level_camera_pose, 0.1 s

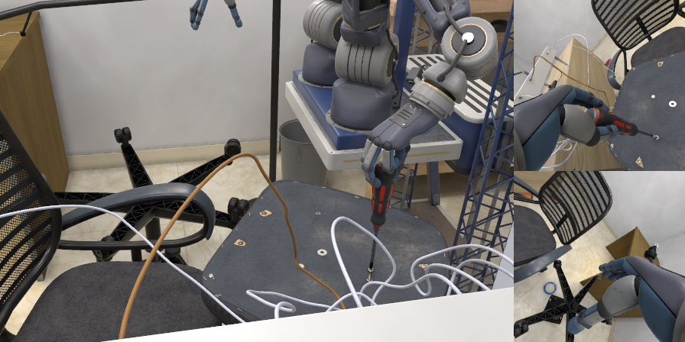R -89 337 1220, 0 100 0, -98 0 -18, 81, tips 13 -10 103, 18 89 104, 3 90 105, -11 90 102. L 193 418 688, -4 100 -3, 89 5 45, 21, tips 13 -20 104, 19 -53 105, 6 -55 105, -8 -36 47. Camera 1289, 0 51 86, 100 -1 0
R478584555500600500402500482081t500500500i500500500m500500500r500500500 L548605422496600497589505545021t500500500i500500500m500500500r500500500

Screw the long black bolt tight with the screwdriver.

L548604422498600496558504582007t501478493i499507498m499514493
